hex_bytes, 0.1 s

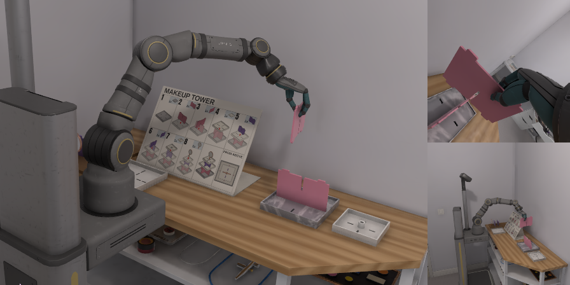R 275 419 1390, 17 98 -3, 94 -18 -30, 0, tips 14 36 104, 18 46 105, 4 46 105. Base. Camera 736, 2 36 93, 100 -6 0

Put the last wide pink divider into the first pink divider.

7F98289257EB7EF87CFF0800800800800800800800800800800800800
